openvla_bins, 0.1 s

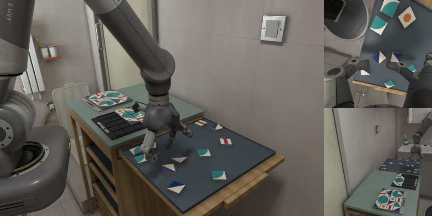R 1 140 756, 5 90 44, 59 -38 71, 41, tips 0 -34 158, 30 125 157, 0 31 160, -30 122 159. Base. Camera 1341, -3 -91 -41

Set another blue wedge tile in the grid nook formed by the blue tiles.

135 137 115 127 124 126 69 128 128 128 128 128 128 128 128 128 128 128 128 128 128 128
